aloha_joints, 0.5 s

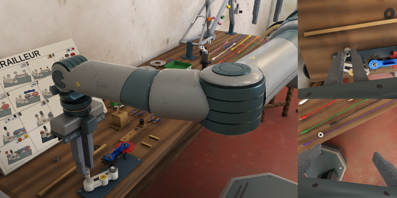R joints 125 94 -95 130 -72 114 -106, 326 -500 1009, 0 0 -100, -56 -83 0, 128. L joints 73 88 -77 89 90 -86 0, 456 695 831, 0 0 -100, 0 -100 0, 17. Torso joints 607. Base. Camera 3 1075 1323, 49 -74 -46, -83 -56 0
[1.276, 1.535, -1.348, 1.548, 1.563, -1.493, 0.008, 0.14, 2.188, 1.649, -1.659, 2.267, -1.251, 1.994, -1.852, 1.00, 0.607, 0.000, 0.000, 0.000]

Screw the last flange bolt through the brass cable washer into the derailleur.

[1.310, 1.538, -1.307, 1.602, 1.563, -1.569, 0.059, 0.14, 2.188, 1.649, -1.659, 2.267, -1.251, 1.994, -1.852, 1.00, 0.607, 0.000, 0.000, 0.000]
